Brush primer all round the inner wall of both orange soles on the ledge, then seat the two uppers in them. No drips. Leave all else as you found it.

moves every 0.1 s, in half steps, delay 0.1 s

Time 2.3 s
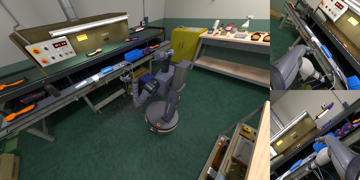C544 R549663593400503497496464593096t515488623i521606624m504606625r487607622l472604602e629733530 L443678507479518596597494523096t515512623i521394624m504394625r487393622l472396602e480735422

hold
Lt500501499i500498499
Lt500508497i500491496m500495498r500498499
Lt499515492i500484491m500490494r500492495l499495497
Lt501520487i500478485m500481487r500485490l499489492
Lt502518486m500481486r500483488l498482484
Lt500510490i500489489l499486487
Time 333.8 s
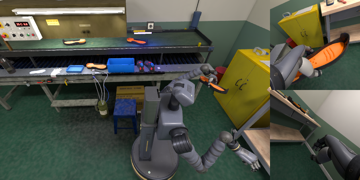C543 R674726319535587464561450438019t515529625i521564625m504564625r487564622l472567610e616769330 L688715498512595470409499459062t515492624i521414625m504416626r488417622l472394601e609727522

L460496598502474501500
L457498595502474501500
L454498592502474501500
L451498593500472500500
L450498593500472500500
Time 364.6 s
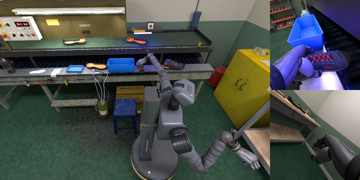C543 R674726319535587464561450438019t515529625i521564625m504564625r487564622l472567610e616769330 L516735627494591542599500515064t515493624i521414625m504413625r487413622l472410609e573712537

Li500505500m500505500r500505500l500505500
Li500505500m500505500r500505500l500504500
Li500505500m500505500r500505500l500504500
Li500505500m500505500r500505500l500504500
Lt500495500i500501500m501500500r500505500l500505500
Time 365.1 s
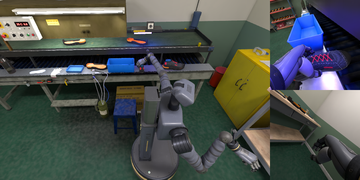C543 R674726319535587464561450438019t515529625i521564625m504564625r487564622l472567610e616769330 L516735626494591542599500515057t515493624i521421625m504421625r487422622l472419610e573712537

Lt500487500i500503500m500501500
Lt501481499i500506499m500502499
Lt501480498i500508499m500504499
Lt501480498i500510499m500506499r500503499l500502500
Lr500504499
hold
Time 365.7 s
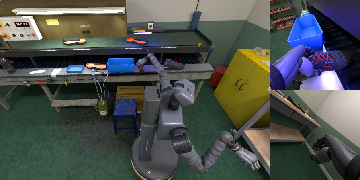C543 R674726319535587464560450438019t515529625i521564625m504564625r487564622l472567610e616769330 L516735627494591542599500515051t515489624i521423625m504422625r487424622l472424609e573712537

hold
Lt500483498
L499498497
L499486497
L500472494
L506450481500508500500t501482497i500511498m500507499r501503500l500503500
L516438465500516500500e519532494
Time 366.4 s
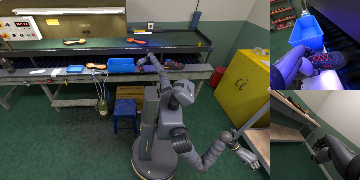C543 R674726319535586464560450438019t515529625i521564625m504564625r487564622l472567610e616769330 L517731625495591541599500513047t514486624i520424625m504423625r487424622l472425609e574712536

L528436455502526501500
L536446449502534501500r500504499l501502500
L543458449501536498500
L544464452500536500500
L544472458500536500500
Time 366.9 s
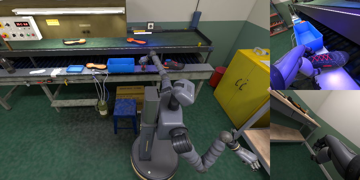C543 R674726319535586464560450438019t515529625i521564625m504564625r487564622l472567610e616769330 L526719614506591541599500486045t515485624i520425625m504425625r487426621l473427610e581722534

L546478463500536500500
L548484465500536500500t501483498m501505499l499500500
L547486467500536500500
L546486469500536500500
L546484471500536500500l501501500
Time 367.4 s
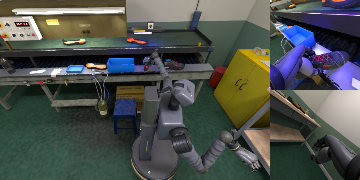C543 R674726319535586464560450438019t515529625i521564625m504564625r487564622l472567610e616769330 L540715604519591537588501453045t515485624i521425625m504425625r487426621l472427610e587728531

L546486471498536499500
L544486471498536499500
L544486471500536500500
L546486471501536498500e503506497
L545486473501536498500
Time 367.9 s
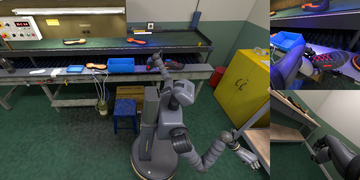C543 R674726319535586464560450438019t515529625i521564625m504564625r487564622l472567610e616769330 L553713596529591528567501426044t515485625i521426625m504425625r487426621l473428610e591730529

L543486472500536500500l499500500
L545486473498536499500
L545488473498536499500e522486499
L543488472500534500500t502483497l501501500e553464495
L543486472500532500500e573444489
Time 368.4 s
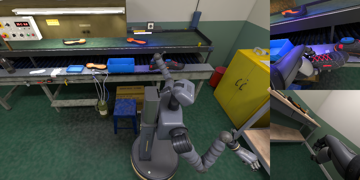C543 R674726319535586464560450438019t515529625i521564625m504564625r487564622l472567610e616769330 L566711589536592516539501408044t515485625i521426625m504425625r487426621l472427610e593730529

L545486473498534499500e577430486
L547486474498536499500e572424482
L549486472500536500500e565422478
L550484471500536500500r500502500l499500500e558426473
L545484473500532500500e542436476
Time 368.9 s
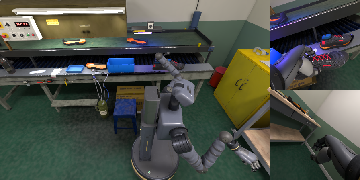C543 R674726319535586464560450438019t515529625i521564625m504564625r487564622l472567610e616769330 L580708580539592501503500400044t515485624i521425625m504425625r487426621l473428610e616708522

Re496498501 L535486478500524500500e530450479
L519492487499514497500e517474489
Le506490496
L500496500
L498496499500500500500
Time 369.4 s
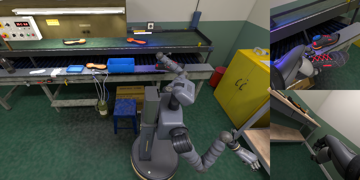C543 R674726319535586464561450438019t515529625i521564625m504564625r487564622l472567610e615769330 L585707577540592496491500400044t515485624i521425625m504425625r487426622l472428610e620701520

hold
hold
B499500500
B496500500
L499494497 B491500500
B485500500
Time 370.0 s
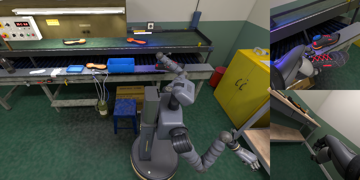C543 R674726319535587464561450438019t515529625i521564625m504564625r487564622l472567610e615769330 L585707577539592496491500400044t515485624i521425625m504425625r487426622l472428610e619701520

B479500500
B474500500
B469500500
B464500500
B459500500
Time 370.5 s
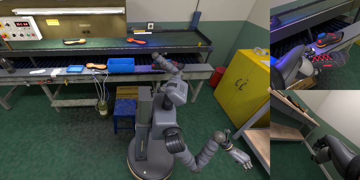C543 R660726319535587464561450438019t515529625i521564625m504564625r487564622l472567610e598769330 L571707577539592496491500400044t515485624i521425625m504425625r487426622l472428610e602701520

B454500500
B450500500
B447500500
B443500500
B439500500
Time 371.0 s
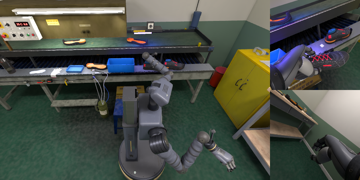C543 R633726319535587464561450438019t515529625i521564625m504564625r487564622l472567610e570769330 L544707577540592496491500400044t515485624i521425625m504425625r487426622l472428610e574701520

Lt500483497l501501500 B436500500
B434500500
B432500500
B430500500
B428500500
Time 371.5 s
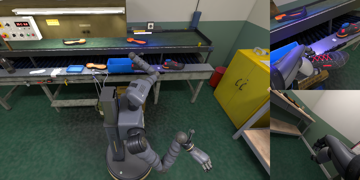C543 R600726319535587464561450438019t515529625i521564625m504564625r487564622l472567610e541769330 L511707577540592496491500400044t515485624i521426625m504425625r487426622l473428610e545701520

B427500500
B427500500
B427500500
B428500500
Lr501503500l499501500 B428500500
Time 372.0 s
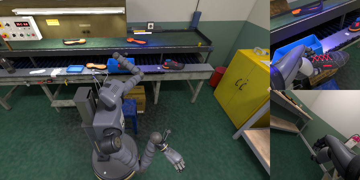C543 R556726319535586464561450438019t515529625i521564625m504564625r487564622l472567610e493769330 L467707577540592496491500400044t515485624i521426625m504425625r487426622l473428610e497701520

B429500500
B430500500
B433500500
B435500500
B438500500
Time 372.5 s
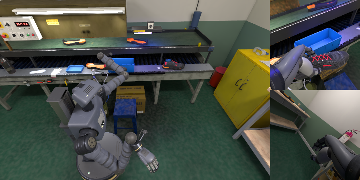C543 R521726319535586464561450438019t515529625i521564625m504564625r487564622l472567610e462769330 L432707577540592496491500400044t515485624i521426625m504425625r488427622l472428610e466701520

B441500500
B444500500
B448500500
B452500500
B457500500
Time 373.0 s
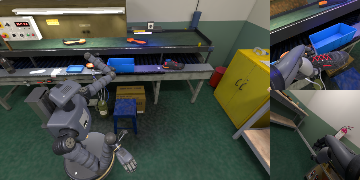C543 R486726319535586464560450438019t515529625i521564625m504564625r487564622l472567610e425769330 L397707577540592496491500400044t515485624i521426625m504425625r488427622l472428610e429701520

B461500500
B466500500
B471500500
B477500500
B482500500
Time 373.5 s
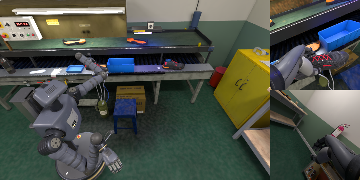C543 R467726319535586464560450438019t515529625i521564625m504564625r487564622l472567610e407769330 L378707577540592496491500400044t515485624i521426625m504425625r488427622l472428610e411701520

B487500500
B493500500
hold
hold
hold
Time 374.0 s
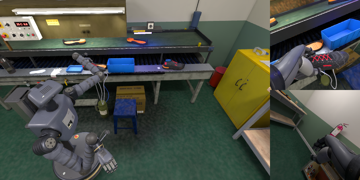C543 R463726319535586464560450438019t515529625i521564625m504564625r487564622l472567610e404769330 L373707577540592496491500400044t515485624i521426625m504425625r488427622l472428610e408701519

hold
L489498520503500499500e494488504
L483502545504500499500e489466507
L476506566506500500500e482452511
L470508576508500501500e472446514
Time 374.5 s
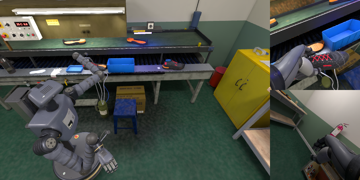C543 R463726319535586464561450438019t515529625i521564625m504564625r487564622l472567610e404769330 L372708584540592498491502400044t515485624i521426625m504425625r488427622l472428610e405695521

L468508582510502501500e461462521
L472508583510502501500
L475510580508500501500
L479514573509498499500
L485512569511498499500
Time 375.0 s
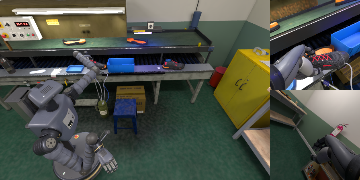C543 R463726319535586464561450438019t515529625i521564625m504564625r487564622l472567610e404769330 L364712607539592504490509401044t515485624i521426625m504425625r488427622l472428610e393691528

L491512564508500501500
L495514559508500501500t502483497i500509499r499503500l501501500
L496516556508500501500
L497512546506498500500
L497506535504498499500
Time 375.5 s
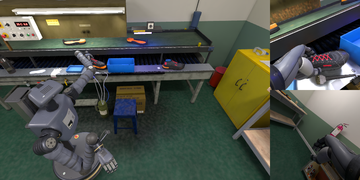C543 R463726319535586464561450438019t515529625i521564625m504564625r487564622l472567610e404769330 L362718624538592510490515402044t516485624i521426625m504426625r487427622l473428610e382693533

L498500518t501482497r501504499
L499496504503500499500
hold
hold
hold
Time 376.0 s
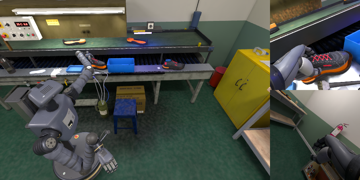C543 R463726319535586464561450438019t515529625i521564625m504564625r487564622l472567610e404769330 L362719628539591512490517402044t516485625i521426626m504426625r487428622l473429610e380694533

hold
L499492496
hold
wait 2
L505502504498498499500
L510508508496498499500
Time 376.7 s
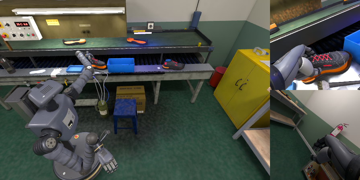C543 R463726319535586464561450438019t515529625i521564625m504564625r487564622l472567610e404769330 L362719628539591512490517402044t516485625i521426626m504426625r487428622l473429610e380694533

L513516511492498499500
L513520513487498500500t500482497r500503500l499500500
L511522512485500499500
L506522508485500499500
L503520505490500499500
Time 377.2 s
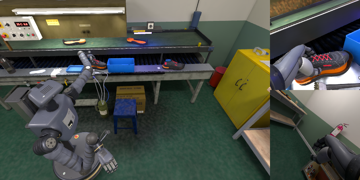C543 R463726319535586464561450438019t515529625i521564625m504564625r487564622l472567610e404769330 L365725631539592504491508401044t515485624i521426626m504426625r487427622l472428610e376695535

L499518504492500499500
L499514502
L498508499496500499500r500505499l501501499
L501502498
hold
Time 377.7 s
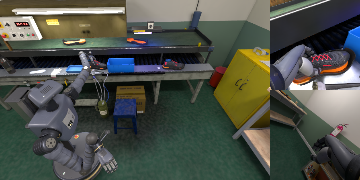C543 R463726319535587464561450438019t515529625i521564625m504564625r487564622l472567610e404769330 L366730632540592497492501400044t515485624i521426626m504426625r487427622l472428609e370697536

hold
hold
L500504500t499491499i500504500m500502500r500502500
Lt499500500i500499500m500499500r500499500
Lt500501500i500498500m500498500r500498500l500498500
L501504503t500502500i500497500m500497500r500497500l500496500
